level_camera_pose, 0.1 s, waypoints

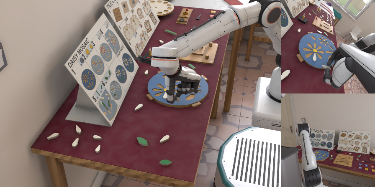R 118 921 1156, -3 100 -5, 62 6 78, 2, tips 25 48 155, 26 81 157, 9 62 97, -14 58 87, -30 57 78. Base. Camera 969, -2 61 79, 100 3 0
R529730539497600495562506578002t500500500i500500500m500500500r500500500l500500500 B500500500

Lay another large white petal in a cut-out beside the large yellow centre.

R527730554498600498581503558000t500503499i500497499
